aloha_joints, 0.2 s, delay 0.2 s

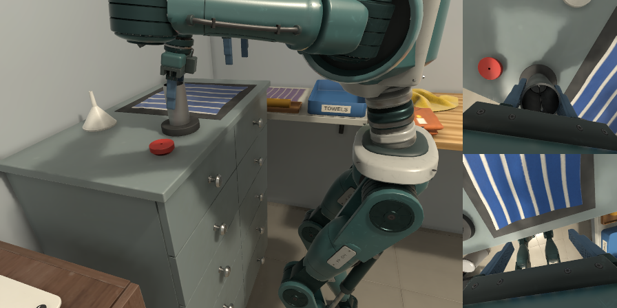R joints 98 36 -82 110 -79 100 -104, 402 -112 1088, 0 0 -100, 0 -100 0, 110. L joints 102 42 -98 111 86 -87 88, 459 163 1031, 20 8 -98, 32 -95 -1, 53. Torso joints 426. Base. Camera 15 760 1251, 39 -79 -47, -91 -41 -6
[1.778, 0.725, -1.710, 1.944, 1.498, -1.515, 1.544, 0.48, 1.716, 0.624, -1.428, 1.923, -1.380, 1.740, -1.815, 1.00, 0.426, 0.000, 0.000, 0.000]

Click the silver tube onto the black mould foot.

[1.779, 0.725, -1.707, 1.948, 1.495, -1.516, 1.548, 0.39, 1.714, 0.626, -1.429, 1.927, -1.382, 1.738, -1.814, 1.00, 0.427, 0.000, 0.000, 0.000]
